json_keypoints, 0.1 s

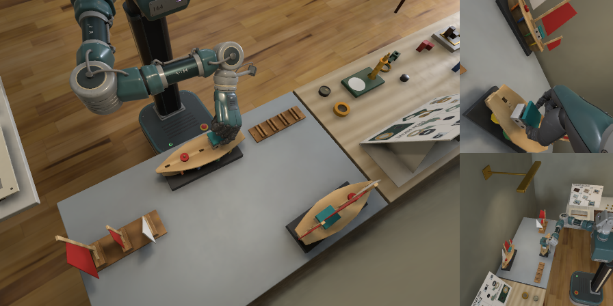R 544 -68 139, -3 -47 -88, 100 -6 0, 24, tips 15 20 124, 15 72 125, 6 45 63, -10 42 56, -22 42 51. Base. Camera 874 -294 825, -34 29 -89, 55 83 6
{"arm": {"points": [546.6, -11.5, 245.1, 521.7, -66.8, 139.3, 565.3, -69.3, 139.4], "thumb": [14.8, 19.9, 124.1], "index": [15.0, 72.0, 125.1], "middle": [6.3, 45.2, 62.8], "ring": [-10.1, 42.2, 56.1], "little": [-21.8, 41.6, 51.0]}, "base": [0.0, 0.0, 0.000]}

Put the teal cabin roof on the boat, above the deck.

{"arm": {"points": [546.4, -11.6, 242.7, 529.4, -68.1, 137.3, 557.6, -69.8, 137.4], "thumb": [15.3, 31.4, 122.2], "index": [16.2, 61.0, 123.1], "middle": [6.3, 45.3, 62.8], "ring": [-10.6, 41.8, 56.6], "little": [-21.1, 40.8, 51.6]}, "base": [0.0, 0.1, 0.000]}
